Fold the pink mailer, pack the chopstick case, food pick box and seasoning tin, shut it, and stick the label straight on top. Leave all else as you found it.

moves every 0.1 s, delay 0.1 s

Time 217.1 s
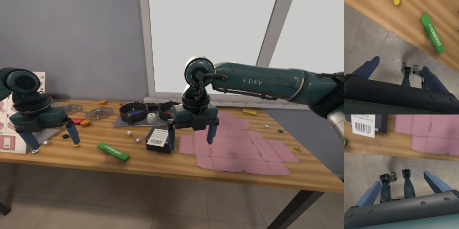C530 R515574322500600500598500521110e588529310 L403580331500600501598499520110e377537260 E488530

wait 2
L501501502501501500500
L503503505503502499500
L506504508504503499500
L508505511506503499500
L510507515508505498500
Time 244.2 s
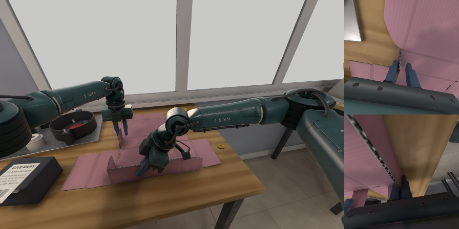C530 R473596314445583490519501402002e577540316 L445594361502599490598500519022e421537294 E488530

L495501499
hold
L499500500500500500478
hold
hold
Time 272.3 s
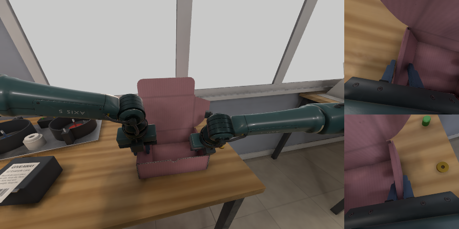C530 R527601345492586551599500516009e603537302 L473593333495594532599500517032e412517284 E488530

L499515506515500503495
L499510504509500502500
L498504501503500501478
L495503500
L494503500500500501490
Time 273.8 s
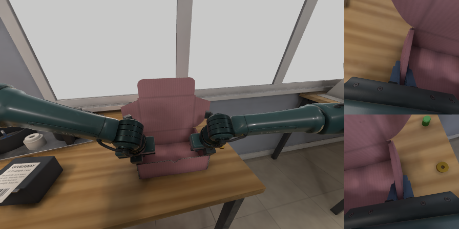C530 R527601345492586551599500516009e603538302 L471597335492585552599499516009e412516284 E488530

hold
L501505501499499500497
L501509501
L501514501
L501519501499499500507
L501523500
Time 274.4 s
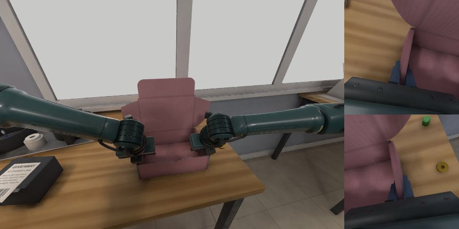C530 R527601345492586551599500516009e603538303 L471599336492585551599500516009e413516285 E488530

L501516500499500500507
hold
L501513501
hold
L501512501501499500500
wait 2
R486503498 L488511499501499500490
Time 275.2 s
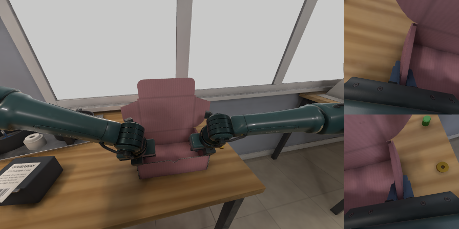C530 R527601345492586551599500516009e603538303 L471601335492586550599500516009e413518285 E488530

R473503496e476495516 L475510497
R464503494500499501500 L466509496
R463503494 L466507496
R464503494 L467506496e478499485
R464502494 L467505496e477501484
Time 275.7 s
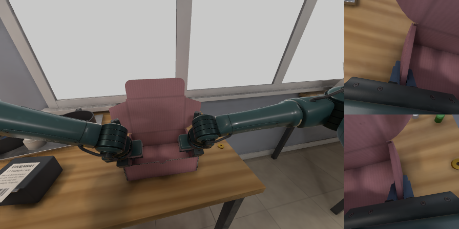C530 R516601343492586551599499516009e592535309 L459600334492586550599499516009e403517280 E488530

R465502493 L468504495e472511483
R465502493 L468503496e470515481
R465502494 L468502496e471514479
R467502494 L470501496e474516479
R478502495 L482501498e483514487
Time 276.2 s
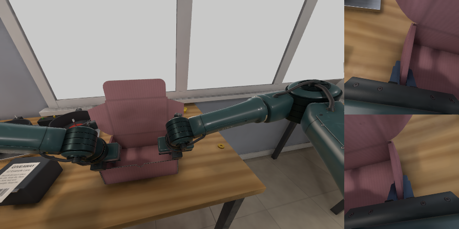C530 R499601341492586551599499516009e575535316 L442600331492586550599500516009e388521269 E488530

L494501500
hold
hold
E509501
E532503
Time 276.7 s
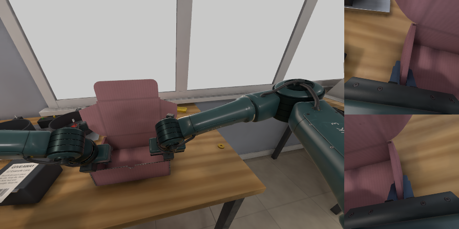C530 R494601340492586550599500516009e570535317 L437600330492586550599500516009e383524265 E488530

E564506
E593509
E605510
E596509
E568507
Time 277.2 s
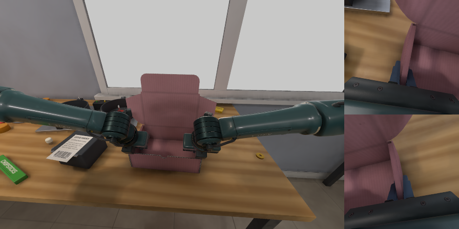C532 R531600335509586550599500483009e596534289 L474600344508586550599500483009e402523300 E507532

hold
hold
hold
hold
hold
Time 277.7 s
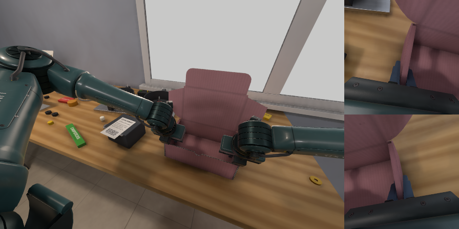C534 R556600325520586547592500461009e608533265 L503599347520586547592500460009e422523321 E521533

hold
R498498501501500500517 L503498502501500499517
R499493501500501501500 L503493502500501500500
R498482498495501503500 L501482499495500502500
R498473494489501505500 L498474495490499505500
R496469491487500506500 L497469492487500505500
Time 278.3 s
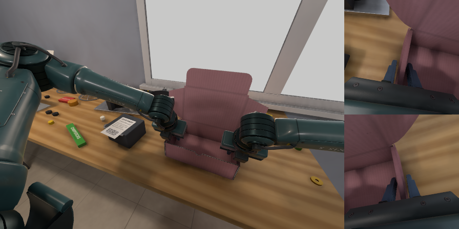C534 R555595324519589542591500459026e608532264 L503594346518589542592500460026e422521320 E521533

R495469491487500506500 L496469491486500505500
R495469491486500506500 L496470491486500506500
R499471490487500505500 L493471492487499506530
R517478487492500503500 L477477497490493503500
R537485484 L459484503494487500500e468500485
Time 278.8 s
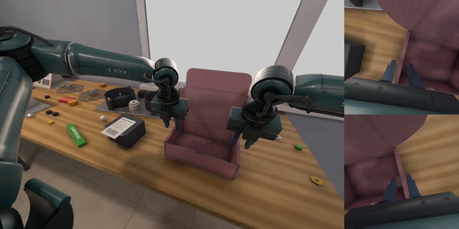C534 R554579319509598520592500460026e607525262 L500578342508598520592500461035e422514317 E521533

R547487483 L450489506497484500500e460503481
R548488482 L449488507497484500500e462507481
R547488482 L448488507497484500500e463511480
R547488483499500500500 L448489507497483500500e466513480
R548488483 L449489507497483500500e470514480
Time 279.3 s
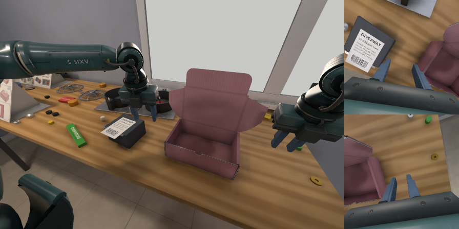C534 R579572309509598519591500460026e621526244 L473571345505599515599497489056e403517308 E521533

R548488483 L449489507497483500500e472515480
R547488482500500500500 L448492507497483500500e475517481
R544489484 L448496508497483500500e478518482
R528494490 L448501508497483501500e480519483
R510498496 L448506508497484501500
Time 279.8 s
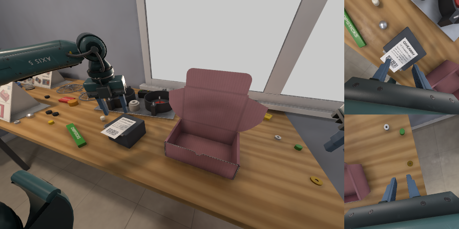C534 R603566300508598519591501460026e628529225 L446567349502599510598496520056e388526298 E521533

L448511508498484501500
L449514507498483500500
R500500501 L449514507497483500500
L449514507497483500500
L449515507497484501500
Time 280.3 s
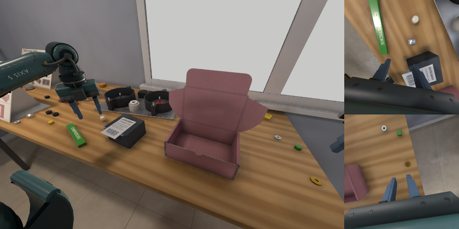C534 R604566300508598519591500460026e629530223 L419573353501600505587497549056e380538290 E521533

L449515507497484501500
L449514507497483500500
L452515506498484500500
L470522504499490501500
L490527501
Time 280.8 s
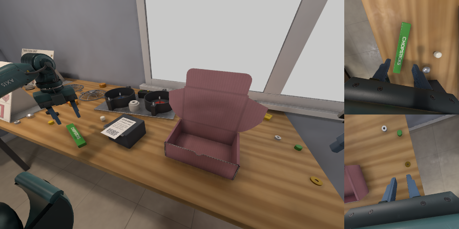C534 R604566300508598519591500460026e629530223 L393581357501600500569499572056e378544285 E521533

L499520500
hold
hold
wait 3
R499499499
R499499498 L500499501
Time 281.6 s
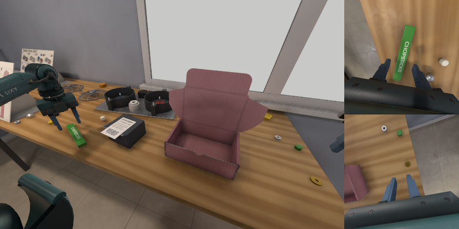C534 R604566300508598519591500460026e629530223 L392588357500600500569500572056e377546284 E521533

hold
hold
hold
L501515500
L501528500
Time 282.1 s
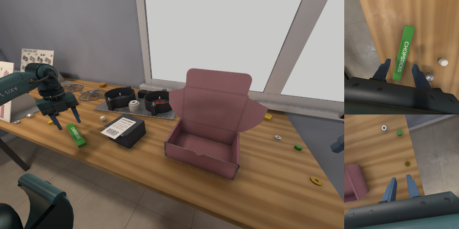C534 R603565299508598519591500460026e629529223 L392588357500600500569500572056e377546284 E521533

L500528500
L500519500
L500515499
L500514499
L500509500
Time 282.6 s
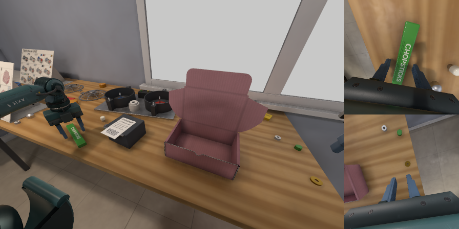C534 R603565299508598519591500460026e629529223 L392600357500600500569500572056e376547283 E521533

hold
hold
hold
L500499500500500500460
L500500500500500500460
L500500501500500500460
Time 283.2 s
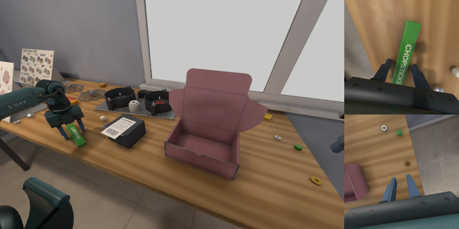C534 R603565299508598519591500460026e629529223 L392601357500600500569500572049e376548283 E521533

L500500500500500500460
L500500500500500500464
hold
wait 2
L500495500
L500486500
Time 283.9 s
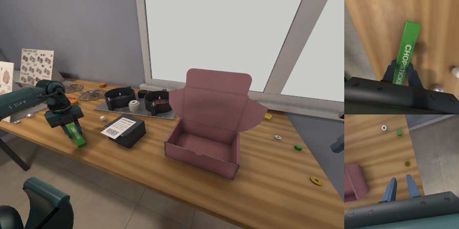C534 R603565299508598519591500460026e629529223 L392601357500600500569500572029e376548283 E521533

L500475500
L500468500
L500463501
L501459501
L512464497
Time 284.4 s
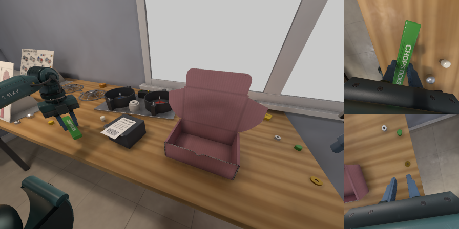C534 R603565299508598519591500460026e629529223 L392588357500600500569500572029e377546284 E521533

L532477492500498500500
L547486489500496500500
L552489488499496500500
L552489487499496499500
L552489487500496499500
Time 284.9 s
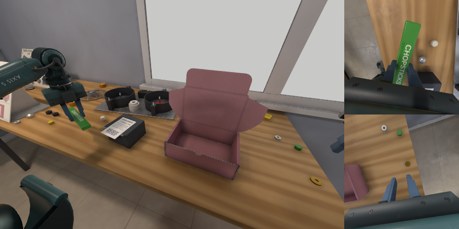C534 R603565299508598519591500460026e629529223 L409575353499600500566500575029e379542288 E521533

L552489488500496499500
L552489488499496499500e512480515
L552489488499496499500
L552488487500496500500
L552491487500496500500
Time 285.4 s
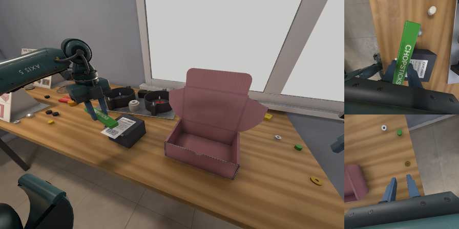C534 R603565299508598519591500460026e629529223 L436569346500600500560500580029e384533295 E521533

L552493488500496499500
L552496488500496499500e525478519
L553499487500497499500e529477519
L552502487500496499500
L552505488500496499500
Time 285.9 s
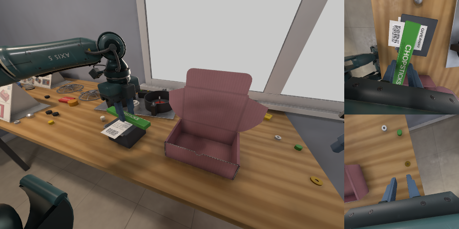C534 R603565299508598519591500460026e629529223 L464566339499600500555500584029e398522306 E521533

L552507488500496500500
L552508488500496500500e541485518
L552508488500496499500e543486516
L552508488500496499500e545489514
L553508488500497499500e547491512
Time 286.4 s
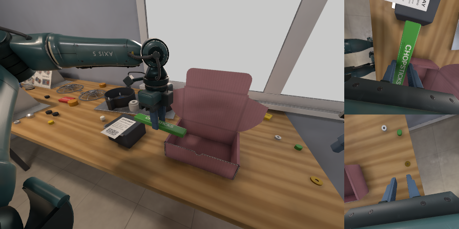C534 R603565299508598519591500460026e629529223 L492570332499600500548501588029e419514316 E521533

L553508488500497499500
L552508488501496499500
L552508488501496500500
L541506491500497500500
L520503495
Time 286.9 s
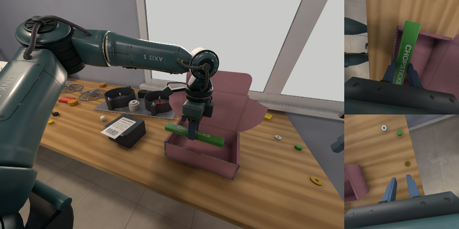C534 R603565299508598519591500460026e629529223 L520574325499600500542500591029e445511320 E521533

L504501500
hold
hold
hold
L500509500
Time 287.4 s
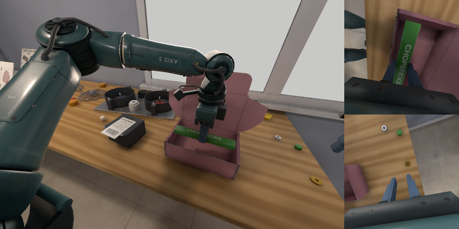C534 R603565299508598519591500460026e629529223 L525575324500600500541500591029e450511321 E521533

L500519500e502504502
L500528500
L500531500
L500534500
L500533500
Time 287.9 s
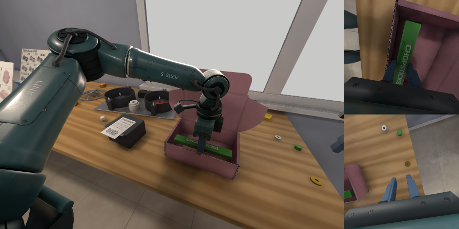C534 R603565299508598519591500460026e629529223 L525588324500600500541501591029e452515322 E521533

L500525500
L500516500
L500513500
L499512500500500500510
L500507500500500500507
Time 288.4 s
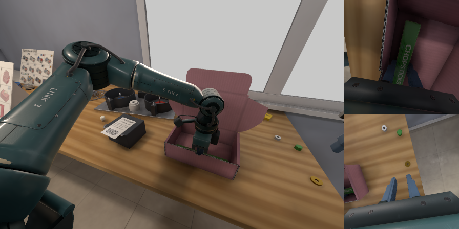C534 R603565299508598519591500460026e629529223 L525599324500600500541501591029e453521325 E521533

L500502500
hold
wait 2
R510500508502506498540 L500489500
R521500516505513496540 L500477500
R525500519506516495540 L501467500e495482493
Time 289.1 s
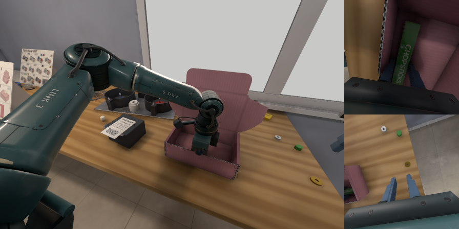C534 R605565300510598520590499457031e629529224 L525599324500600500541501591036e453521325 E521533

R525500519506516494540 L500462500
R524499519506516494540 L500457500
R525499519506515495540 L497458502
R525500519505515495540e496495511 L482471507500500500500
R525500519505516494533 L466484513
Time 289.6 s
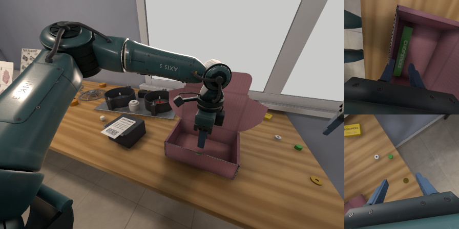C534 R618565311526593525574497432076e628529228 L525578324500600500541500591036e450512321 E521533

R524499520506516494500 L457491516
R524500519506515494500 L456492516
R525500518506515494500 L456492516e460501492
R522499517506514495500 L456491516
R514499511504509497500 L456491516
